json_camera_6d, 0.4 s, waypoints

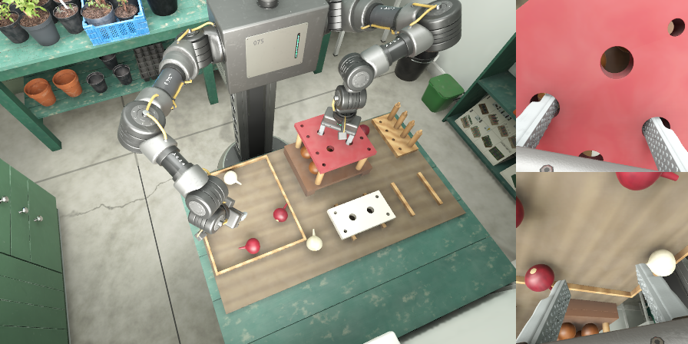R -79 121 999, 25 3 97, -86 -44 24, 68. L 266 -118 1074, 0 47 88, -92 -35 19, 85. Base. Camera 1068, 0 -48 -88
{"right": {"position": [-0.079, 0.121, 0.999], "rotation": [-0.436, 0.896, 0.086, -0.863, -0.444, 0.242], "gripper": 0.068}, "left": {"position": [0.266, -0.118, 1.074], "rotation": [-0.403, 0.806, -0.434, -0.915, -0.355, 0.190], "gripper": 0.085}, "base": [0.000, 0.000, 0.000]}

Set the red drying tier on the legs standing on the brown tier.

{"right": {"position": [-0.079, 0.121, 0.999], "rotation": [-0.436, 0.896, 0.086, -0.863, -0.443, 0.242], "gripper": 0.068}, "left": {"position": [0.267, -0.115, 1.080], "rotation": [-0.403, 0.804, -0.438, -0.915, -0.349, 0.200], "gripper": 0.074}, "base": [0.000, 0.000, 0.000]}
